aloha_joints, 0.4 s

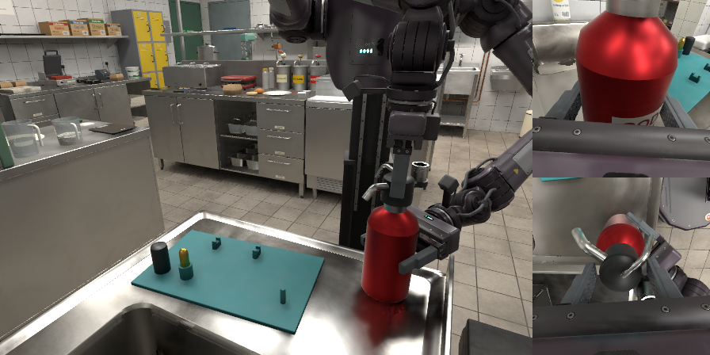R joints 107 4 -112 79 -72 20 83, 504 19 1081, 0 0 -100, -99 13 0, 62. L joints 19 41 -66 93 9 10 -142, 511 12 947, 63 -76 -17, -77 -64 0, 84. Torso joints 856. Base. Camera 1043 -62 1299, -89 -24 -38, -25 97 -3
[0.336, 0.723, -1.150, 1.622, 0.165, 0.176, -2.470, 0.77, 1.867, 0.063, -1.961, 1.384, -1.264, 0.358, 1.450, 0.56, 0.856, 0.000, 0.000, 0.000]

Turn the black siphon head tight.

[0.337, 0.723, -1.150, 1.622, 0.165, 0.175, -2.470, 0.55, 1.994, 0.061, -1.994, 1.419, -1.246, 0.466, 1.485, 0.20, 0.855, 0.000, 0.000, 0.000]
